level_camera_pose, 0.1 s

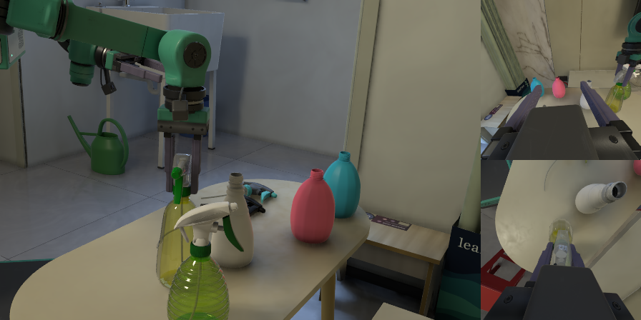R -82 338 877, 0 100 0, 100 0 -7, 31. L -152 203 1208, 91 17 -39, -39 0 -92, 80. Camera 533, 2 31 95, 100 -6 0
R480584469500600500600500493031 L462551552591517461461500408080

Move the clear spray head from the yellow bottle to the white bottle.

R480584469500600500586500449000
